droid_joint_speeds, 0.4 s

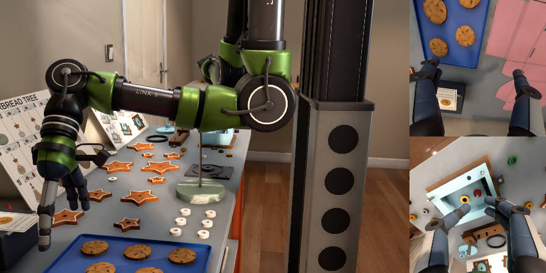R joints 77 4 91 -28 -65 -134, 140 -680 953, 0 0 -100, 46 89 0, 24, tips 0 -21 145, 12 20 147, -12 20 147. L joints 3 -9 109 -40 -94 -102, 409 310 983, 0 0 -100, 5 100 0, 126, tips 0 75 145, 12 -74 147, -12 -74 147. Torso joints 816. Base. Camera 151 960 1302, 2 -97 -25, -100 -2 1

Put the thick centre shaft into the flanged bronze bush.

[-0.39, 0.12, 0.02, -0.15, -0.32, 0.29, 0.80, 0.000, 0.000, 0.000, 0.000, 0.000, 0.000, 0.000, 0.000, 0.000, 0.00, 0.00, 0.00, 0.00, 0.00, 0.00, 0.00, 0.000, 0.000, 0.000, 0.000, 0.000, 0.000, 0.000, 0.000, 0.000, 0.000, 0.000, 0.000, 0.000]
